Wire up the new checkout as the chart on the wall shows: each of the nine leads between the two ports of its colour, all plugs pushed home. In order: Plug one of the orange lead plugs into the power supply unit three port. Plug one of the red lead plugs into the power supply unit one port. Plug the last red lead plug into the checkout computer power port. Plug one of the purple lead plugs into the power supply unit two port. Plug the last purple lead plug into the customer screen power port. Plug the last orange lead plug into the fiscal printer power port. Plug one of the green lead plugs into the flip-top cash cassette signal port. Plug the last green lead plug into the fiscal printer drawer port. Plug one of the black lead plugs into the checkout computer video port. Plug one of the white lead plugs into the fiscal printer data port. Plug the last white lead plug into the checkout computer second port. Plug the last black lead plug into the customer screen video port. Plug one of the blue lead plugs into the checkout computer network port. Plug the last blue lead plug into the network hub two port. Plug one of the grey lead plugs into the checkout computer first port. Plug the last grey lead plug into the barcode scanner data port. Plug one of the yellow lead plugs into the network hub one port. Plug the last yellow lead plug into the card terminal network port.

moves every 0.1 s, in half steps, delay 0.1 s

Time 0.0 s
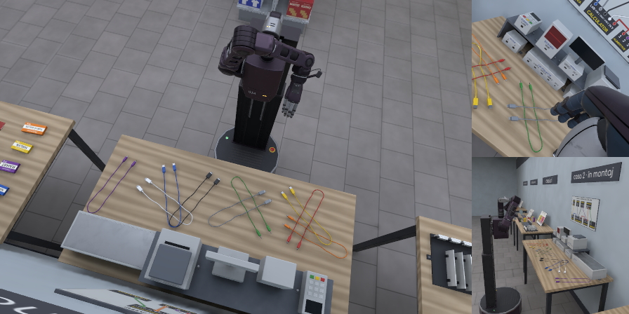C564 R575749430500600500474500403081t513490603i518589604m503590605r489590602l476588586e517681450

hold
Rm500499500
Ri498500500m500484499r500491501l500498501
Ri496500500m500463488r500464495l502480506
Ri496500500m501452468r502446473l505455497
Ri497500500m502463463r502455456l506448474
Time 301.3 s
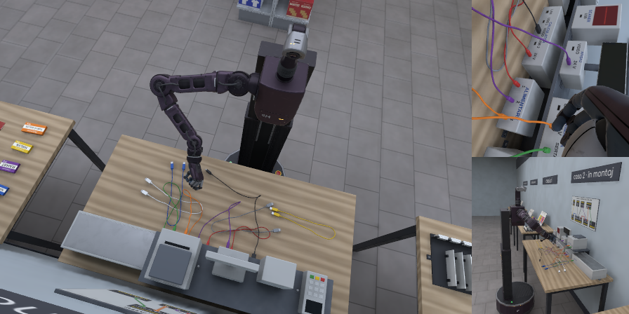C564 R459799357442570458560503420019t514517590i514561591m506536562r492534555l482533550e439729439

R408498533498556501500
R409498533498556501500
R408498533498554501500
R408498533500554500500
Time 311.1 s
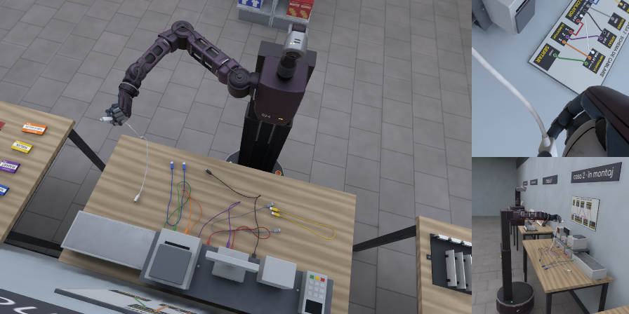C564 R398719386420521443558499418007t514524591i515549593m506538552r491537547l482535542e457706483

Re502472495
R503500497e502474495
R516512487500498500500e497490493
R532530473502496499500e492506492
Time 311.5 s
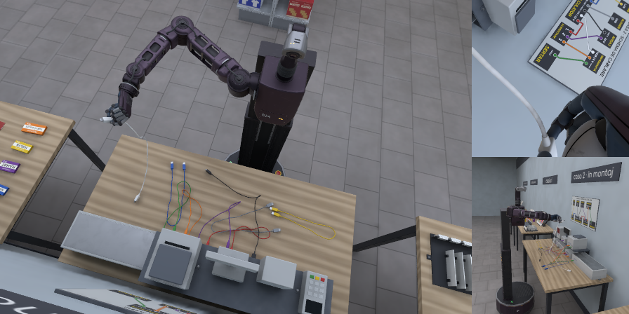C564 R399720385421521443558499419007t514524591i515549593m506538552r491537547l482535542e458701482

R551550456505492496500e486516488
R565564444507486491500e478520479
R574574435509482490500e473522473
R578578434510480489500
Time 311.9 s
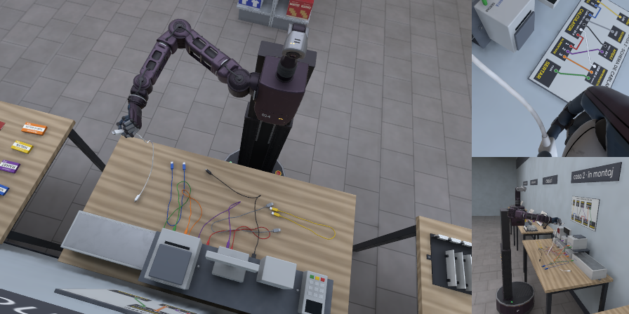C564 R410732376427527438565499424007t514524591i515549593m506538552r491537547l482535542e454704479

R578578434512480488500
R581576435512480488500i503485490
R583576436512480488500i503486490
R586576437512478488500t500508494i503485489
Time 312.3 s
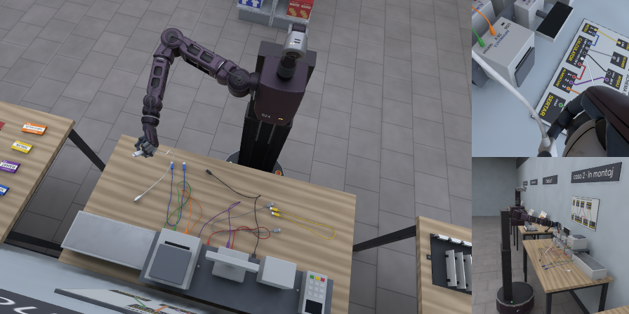C564 R428749361440539430575500434007t514524591i516548593m506538552r491537547l482535542e447708469

R587574439513478490500t500507495i503486490
R587574439513480490500t500508495i502485490
R585568444514482492500t500511493i503483487
R582562447512482493500i504482487
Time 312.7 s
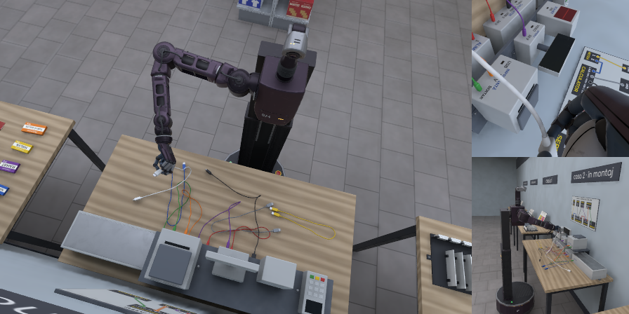C564 R443762350451548427583500444007t514524591i516549593m506538552r491537547l482535542e441713455

R573556453510484493500
R564550457510486493500i503483487
R558546462511486495500t501507495i503486490
R559548459511486495500
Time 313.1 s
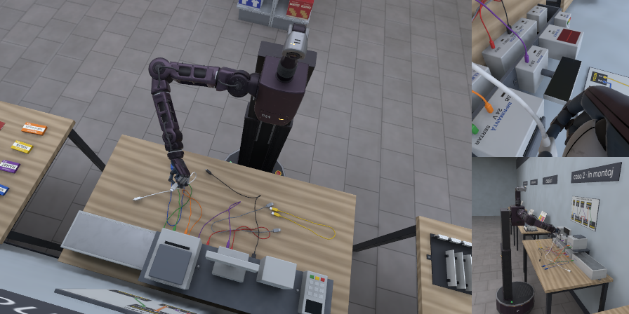C564 R456774342460555426588500452007t513524591i515549593m506538552r491537547l482535542e439722443

R564556446511482495500i503485490e503572436
R569570433513480494500t500507495e508574418
R566578421515480494500t500509494i504484489e515566400
R555576411515480495500t500512493i504482487e524554389
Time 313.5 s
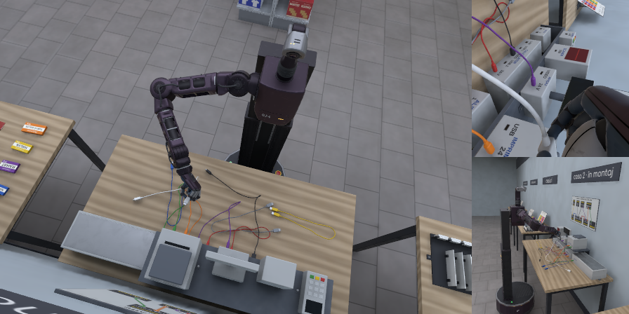C564 R469787329472562427593500464007t514524591i515549593m506538552r491537547l482535542e440736427

R542572410514482496500t501515491i505480484
R532564417512484497500t501517490i505478482
R523552433508490499500t501519488i505477480
R516538452t502521486i506476478
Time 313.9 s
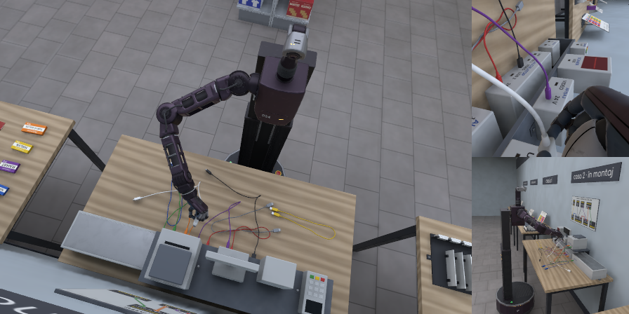C564 R476801312481569430597500474007t514524591i516548593m506538552r491537547l482535542e448747408

R509520475
hold
Rt501518489i505477481
Rt500513491i504481485m500500499r500500499l500501499
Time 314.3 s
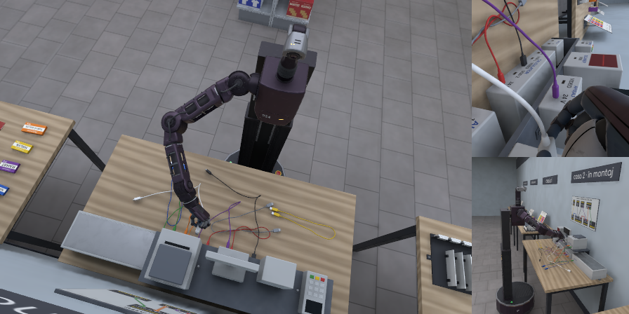C564 R477803309481569430597500475007t515524592i515549593m506538552r491537547l482535542e450749405

Rt499508494i503484489
Rt499507495i503485490
hold
R502498506m500500501l500499501
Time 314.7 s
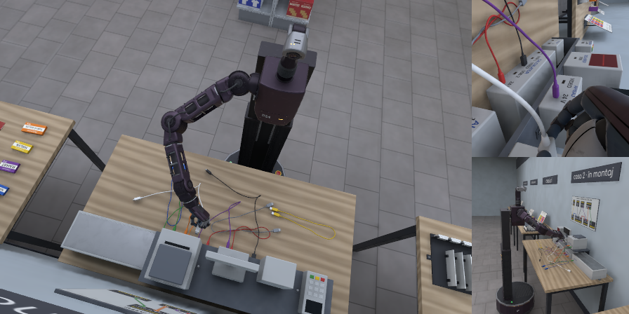C564 R477803309481569430597500474007t514524592i515548593m506538552r491537546l481536542e450749405

hold
R502498504
hold
hold
R504514498501498497500
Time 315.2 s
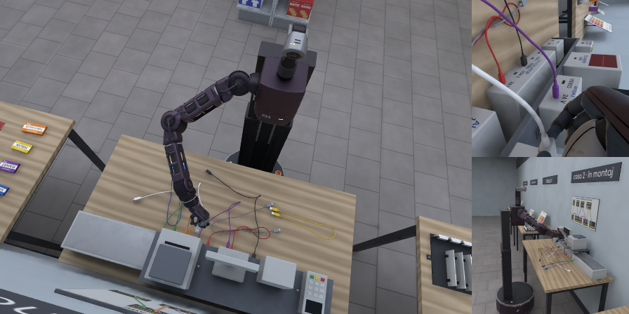C564 R476803309481569430597500474007t514524592i515548593m506538553r491537546l481535542e450749405

R504530494505498496500
R504540489507498495500
R502540484507500497500
R500530480
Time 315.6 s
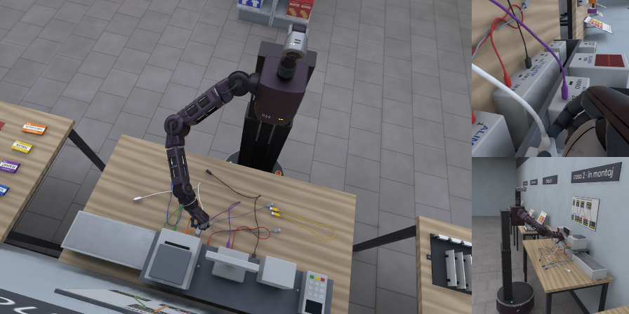C564 R477810307484572433597498475007t514524592i515548593m506538553r491537546l481535542e454754402

R498516481502500499500
R498504486
R498500490
R499498492
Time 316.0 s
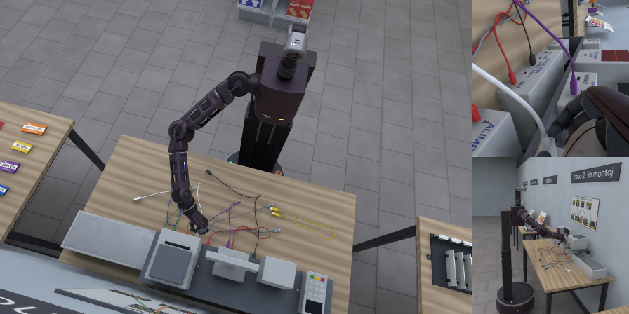C564 R476813304485573434597498476007t514524592i515548593m506538553r491537546l481535542e458757399

R499498492
R499498492t500510493i504484488r500500501
R498498490t500513492i504482486l501500500
R497498488t500515491i505480484
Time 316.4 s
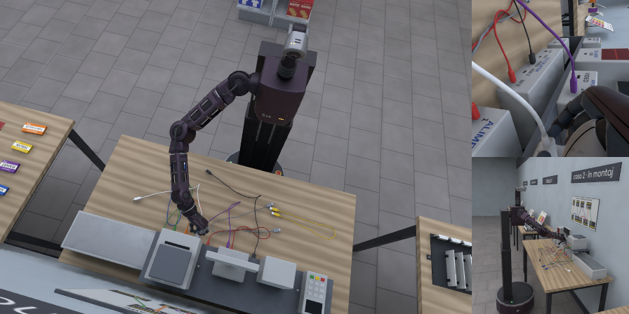C564 R476813304485573434597498476007t515524591i515549592m506538553r491536547l481535543e458757398

R497498488t500518489i505478482
R495498489t500520488i505477481
Rt501521486i506476479
hold
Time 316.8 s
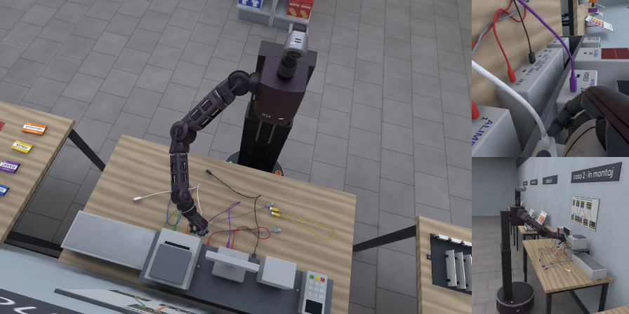C564 R476813303485573434597498476007t515524591i516549592m506538553r491536547l482535543e459757397

Ri505476480
hold
hold
R496498486
R494498481
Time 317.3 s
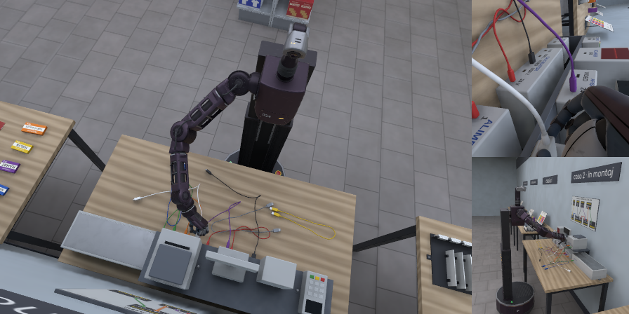C564 R476813303485573434597498476006t515525591i516549592m506538553r491536547l482535543e459757397

R492498477
R492498477
R492498477t501520486
hold
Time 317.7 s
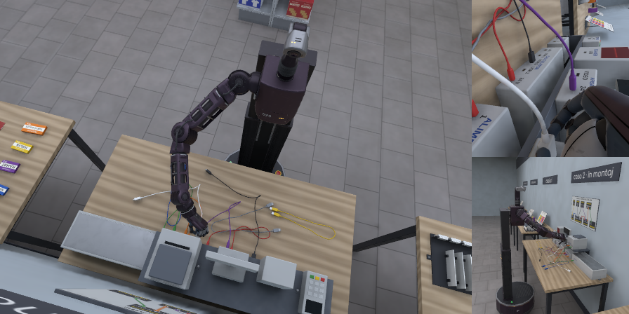C564 R475812302485573434597498476006t517525591i516550592m506538553r491536547l482535543e460757395

hold
hold
R500498496t500518489i504478484
R503498503t499508496i501489494
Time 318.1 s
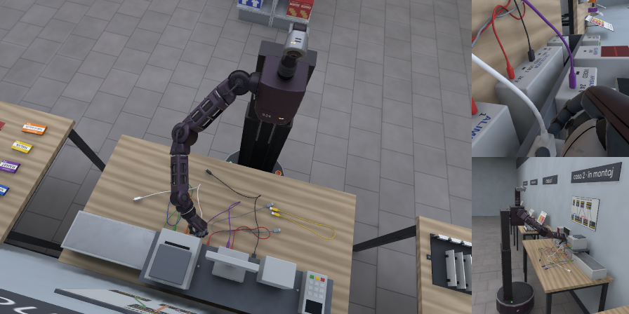C564 R475812301485573433597498476006t517525591i516549593m506538553r491536547l482535543e460757396

R504498505t500499500i500501500
Rt501497500i501503500
Rt501495500i501505500
R504494505t499489500i499513499m500499504r500498502l500499503
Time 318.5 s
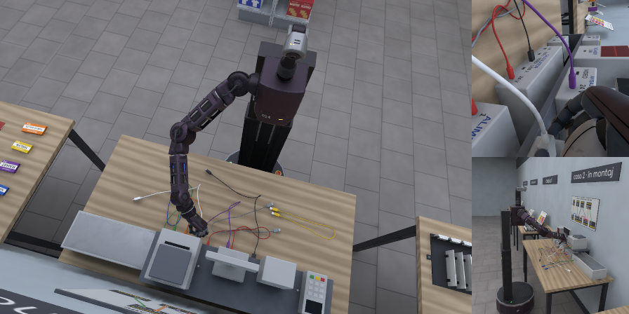C564 R475812302485573433597498476012t517521591i516553593m506538553r491536547l482535543e459757397

R506478519t497490500i498510499m500498506r500499503e476482515
R509456535500498500500t497497499m500498506r500498505l501498505e458464533
R512430554t498502499i499501499m500500505l500499503e444444548
R518416566m500500504r500500502
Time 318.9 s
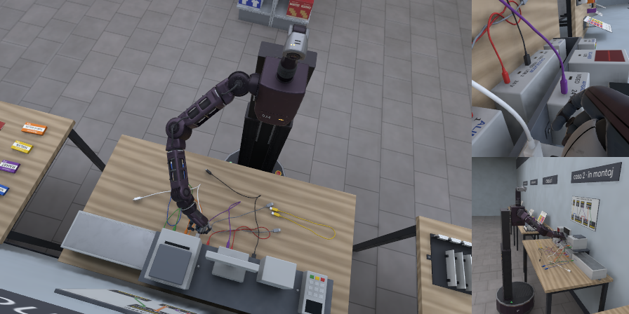C564 R476805308485573433597498476021t514516591i514562592m506536559r492534552l482533547e452750403

R520412566r500500502l500500501
R518416557l501500501
R514430542
R511446530r500500502l501500501
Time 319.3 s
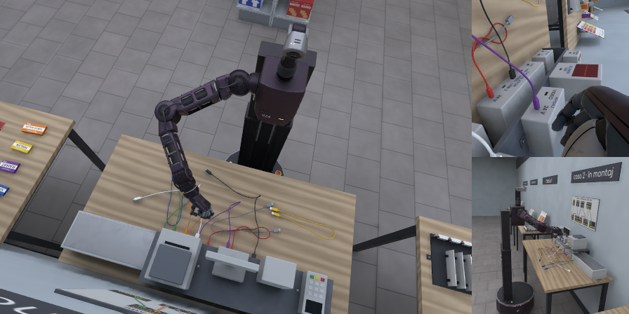C564 R479789319485573433597498476019t514517590i514561591m506536562r492534553l482533548e443739413

R507470517m500500501l500500502
R505486507
hold
Rr500499501
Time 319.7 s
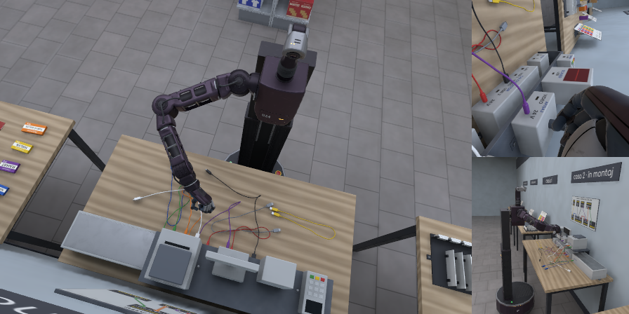C564 R480785321485573433597498476019t514517590i514561591m506536563r492534555l482533550e442737415

hold
R503502501
R503512501e500508500
R503524501e500522500
R503536501e500534500
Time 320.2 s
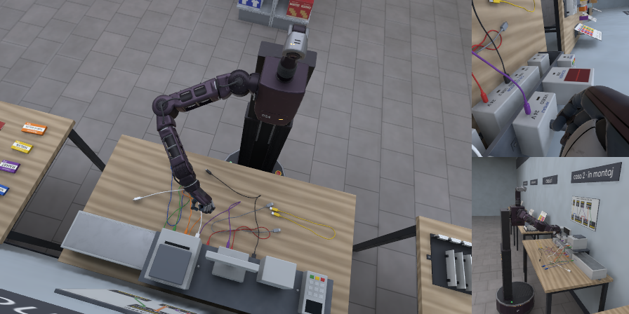C564 R480787321485573433597498476019t514517590i514561591m506536563r492533556l482533550e442738415

R503546501e500542500
R503548501e500544500
R503546501e500546500
R503542501e500544500
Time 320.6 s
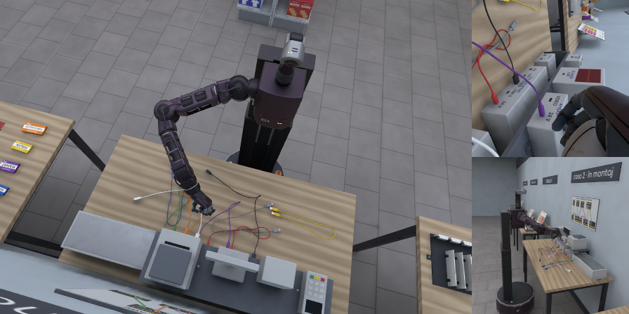C564 R480797321485573433597498476019t514517590i514561591m506536563r492533556l482533550e443747414

R503544501e500544500
R503540501e500542500
R502542499e500544500
R503542501e500546500
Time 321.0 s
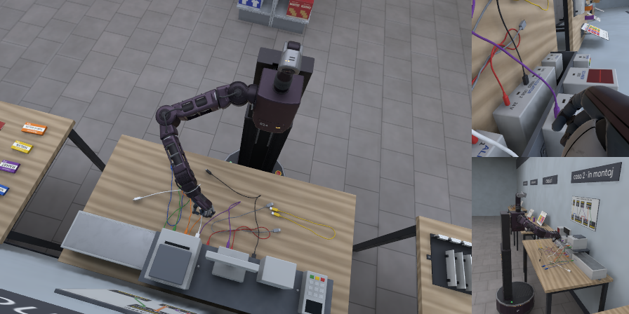C564 R480805321485573433597498476019t514517590i514561591m506536563r492533556l482533550e443756414

R503546501e500546500
R503544501e500544500
R503540501e500542500
R504538500e500542500
